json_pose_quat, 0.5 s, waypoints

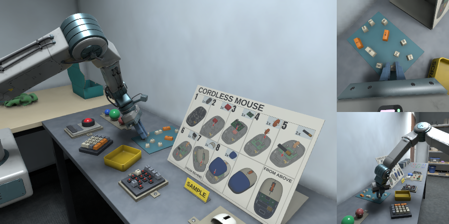R 615 -13 32, 33 -32 -89, -69 -72 1, 14. Camera 138 -791 505, 57 73 -38, 79 -62 -1
{"arm": {"position": [0.615, -0.013, 0.032], "rotation": [0.091, 0.902, -0.361, 0.220], "gripper": 0.014}}

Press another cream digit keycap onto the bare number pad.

{"arm": {"position": [0.614, -0.014, 0.048], "gripper": 0.013}}
